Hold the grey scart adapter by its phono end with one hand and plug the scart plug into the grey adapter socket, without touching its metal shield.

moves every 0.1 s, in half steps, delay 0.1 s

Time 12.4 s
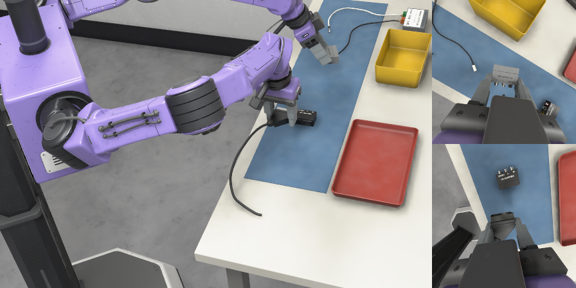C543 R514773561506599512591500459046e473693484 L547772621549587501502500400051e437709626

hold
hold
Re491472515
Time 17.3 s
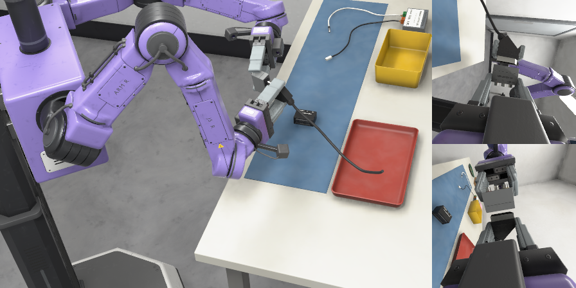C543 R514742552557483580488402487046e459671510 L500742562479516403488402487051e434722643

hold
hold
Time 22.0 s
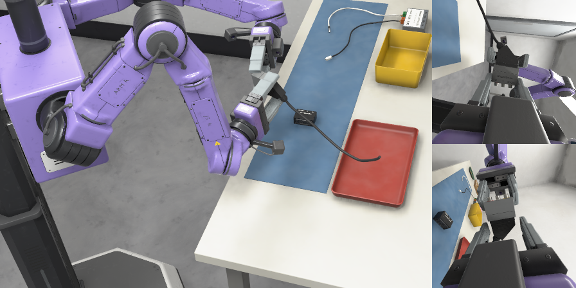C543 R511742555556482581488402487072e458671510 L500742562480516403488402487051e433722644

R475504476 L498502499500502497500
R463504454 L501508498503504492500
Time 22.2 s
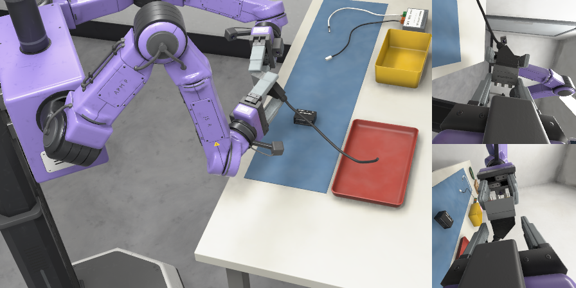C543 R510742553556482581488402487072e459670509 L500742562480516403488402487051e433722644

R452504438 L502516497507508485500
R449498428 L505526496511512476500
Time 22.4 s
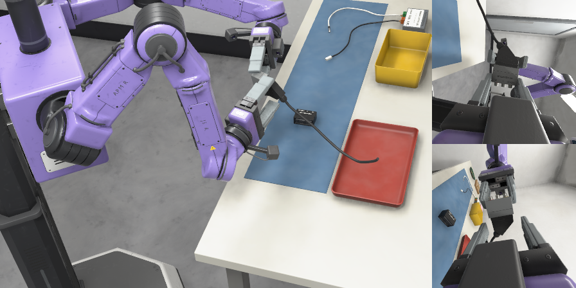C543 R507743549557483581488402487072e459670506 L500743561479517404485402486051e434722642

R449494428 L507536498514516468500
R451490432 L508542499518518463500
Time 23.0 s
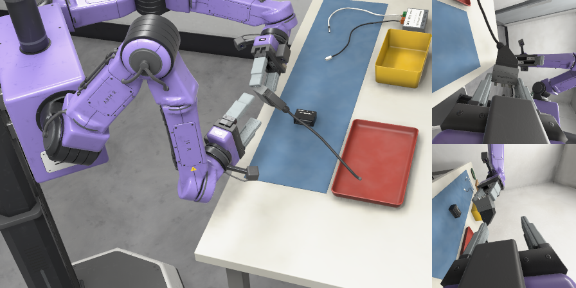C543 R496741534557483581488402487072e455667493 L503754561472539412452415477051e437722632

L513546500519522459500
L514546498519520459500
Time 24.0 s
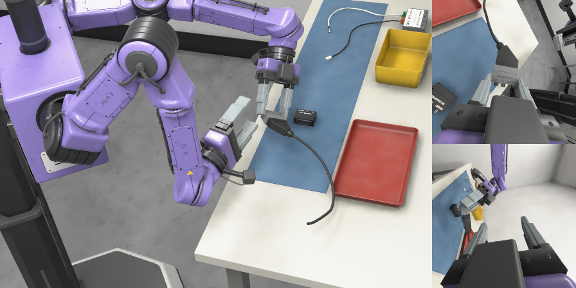C543 R495741533556482581488402487072e455667492 L508772560481573435410460481051e439721620

L516542499519520459500
L517542501519520459500
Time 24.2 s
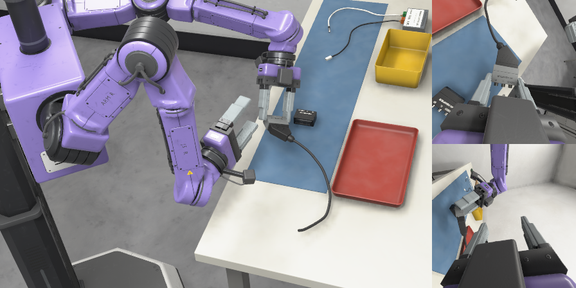C543 R495741533556482581488402487072e455667492 L509775560485577438406469484051e439720620

L517542501519520462500
L516544502518518463500
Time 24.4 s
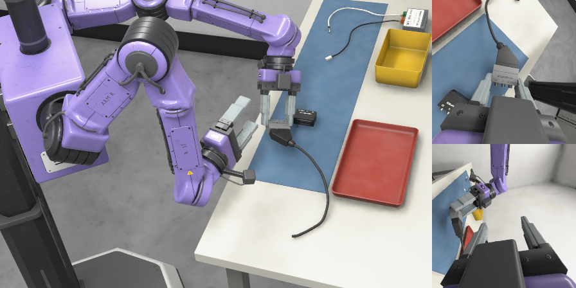C543 R495740533556482581488402487072e455667492 L511779560491582444402482489051e439719621

L514544501516516467500e503500510
L512546501514514473500
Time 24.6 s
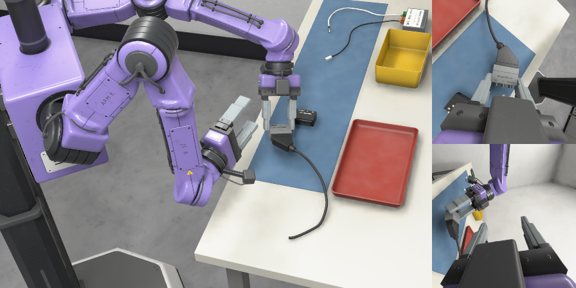C543 R495741533556482581488402487072e455667492 L512782560495585447401490492051e439718621

L507544500509510479500
L504536501505506486500
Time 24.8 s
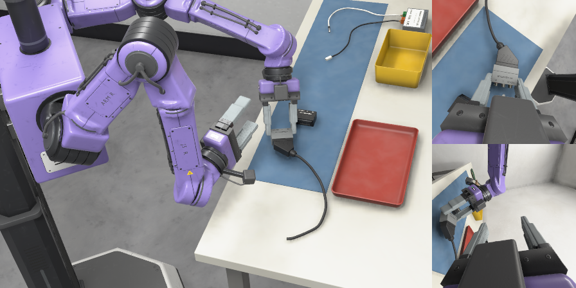C543 R495740533556482581488402487072e455667492 L513786560499587450400496495051e439719622

L502526501503504492500
hold
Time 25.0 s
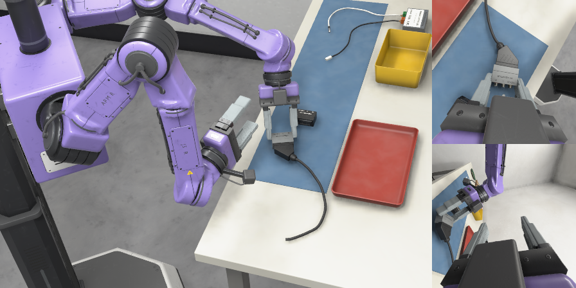C543 R495741533556482581488402487072e455667492 L513788561501587451400499497051e439720622

hold
hold
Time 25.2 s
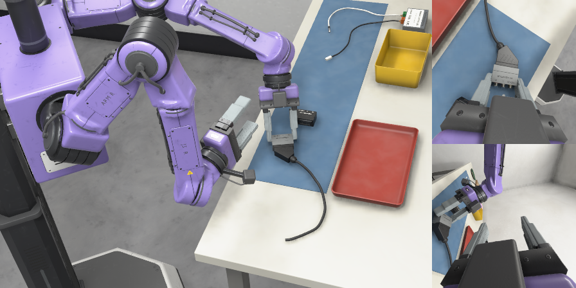C543 R495741533556482581488402487072e455667492 L513789561501587451400500497051e439720622

hold
L498500499500500500523
hold
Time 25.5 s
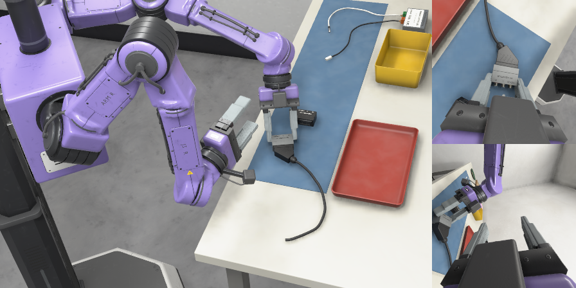C543 R495741533556482581488402487072e455667492 L513789560501587451400500497062e439720622

hold
hold
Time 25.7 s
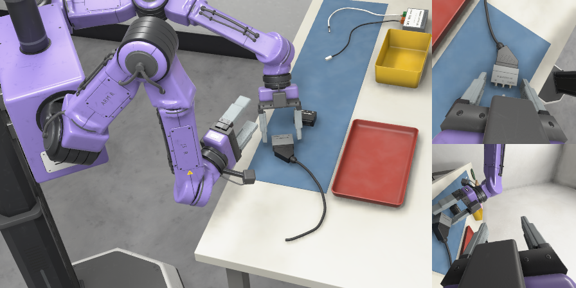C543 R495740533556482581488402487072e455667492 L513789560501587451400500497074e439720622

L499494502
L499474502
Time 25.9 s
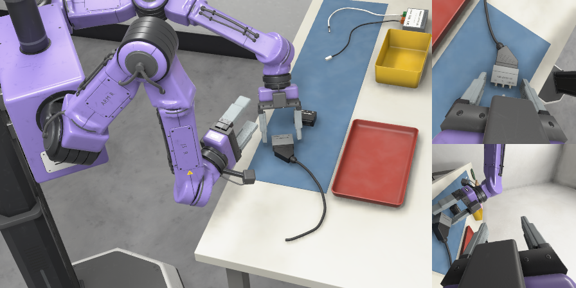C543 R495741533556482581488402487072e455667492 L513789560501587451400500497074e439720622

L500446503
L500412500
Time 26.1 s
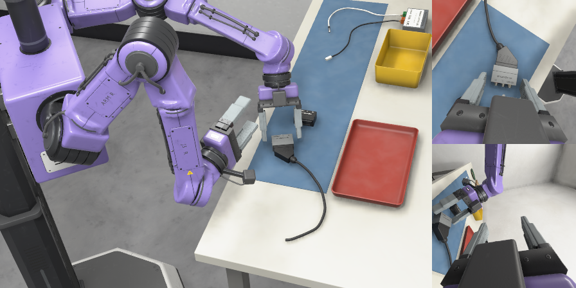C543 R495741533556482581488402487072e455667492 L513784561501587451400500497074e439718623

L500388500
L498394499
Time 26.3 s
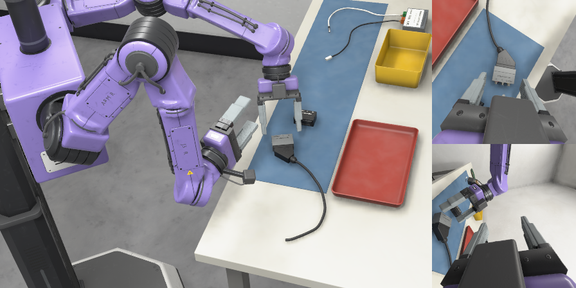C543 R495741533556482581488402487072e455667492 L513778561501587451400500497074e438714624

L498414499
L500448500500500500500
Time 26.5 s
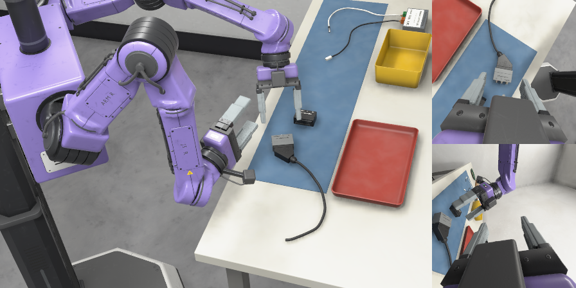C543 R495740533556482581488402487072e455667492 L513770560502587451400500497074e438710624

hold
L500490500
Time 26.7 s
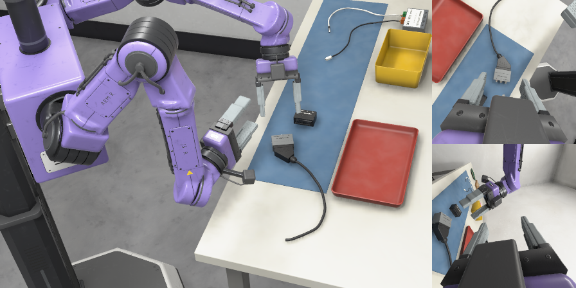C543 R495740533556482581488402487072e455667492 L513767561502587451400500497074e437708624

hold
hold
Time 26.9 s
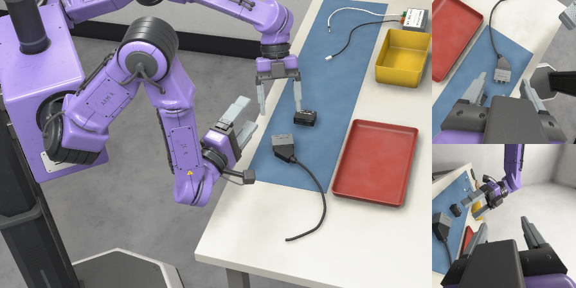C543 R495741533556482581488402487072e455667492 L513767560502587451400500497074e437708624

hold
hold
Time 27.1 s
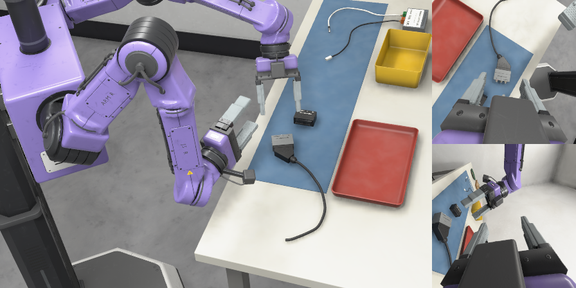C543 R495740533556482581488402487072e455667492 L513767560502587451400500497074e437708624

hold
hold
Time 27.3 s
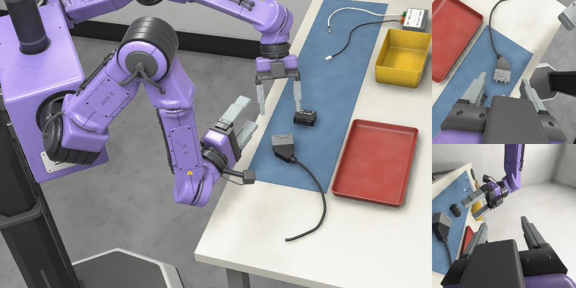C543 R495740533556482581488402487072e455667492 L513767560502587451400500497074e437708624

hold
hold
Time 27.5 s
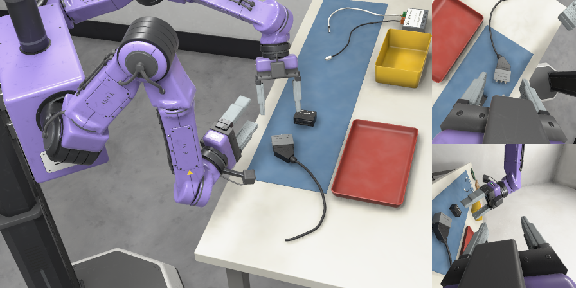C543 R495740533556482581488402487072e455667492 L513767560502587451400500497074e437708624

hold
hold
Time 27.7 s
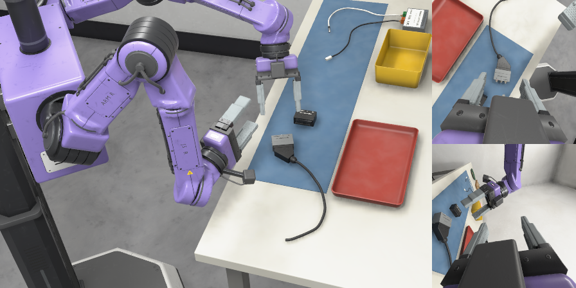C543 R495740533556482581488402487072e455667492 L513767560502587451400500497074e437708624

done
